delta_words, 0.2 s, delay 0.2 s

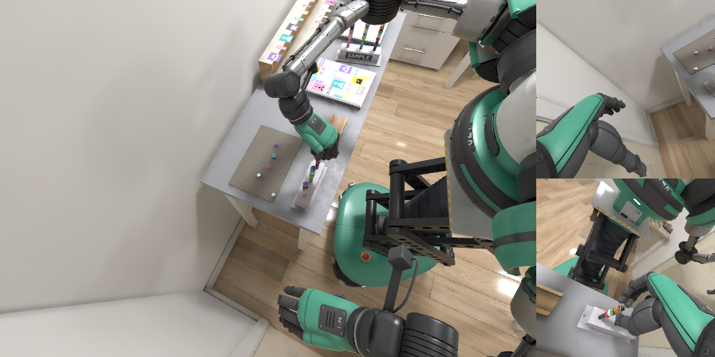R 85 576 325, 0 100 -2, 83 -1 -55, 16, tips 15 31 125, 24 62 125, 6 62 125, -10 41 66, -21 39 59. L 42 521 -37, 0 100 0, 98 0 -22, 96, tips 15 12 123, 21 -106 124, 4 -106 125, -13 -107 122, -28 -104 102. Base. Camera 1537, -9 92 39, 100 10 0

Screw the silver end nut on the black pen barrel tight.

R left 1 near 1 tipaway 1 ccw 43 tipleft 1 close 16t500510500i500489500m500491500r500500500l499500500 L right 0 tipaway 0 B500500500
